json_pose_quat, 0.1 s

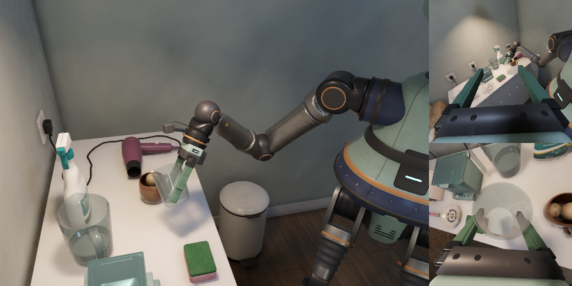R 410 -527 124, 62 -9 -78, -60 -70 -39, 75. L 326 69 427, 15 -98 -14, -98 -12 -16, 80. Camera 963 -95 729, -74 -41 -54, -50 86 3
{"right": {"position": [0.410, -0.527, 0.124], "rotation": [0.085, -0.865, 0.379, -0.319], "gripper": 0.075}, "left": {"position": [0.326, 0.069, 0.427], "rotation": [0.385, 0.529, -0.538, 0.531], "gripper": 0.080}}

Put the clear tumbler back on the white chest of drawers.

{"right": {"position": [0.410, -0.522, 0.123], "rotation": [0.041, -0.888, 0.317, -0.331], "gripper": 0.064}, "left": {"position": [0.326, 0.069, 0.426]}}
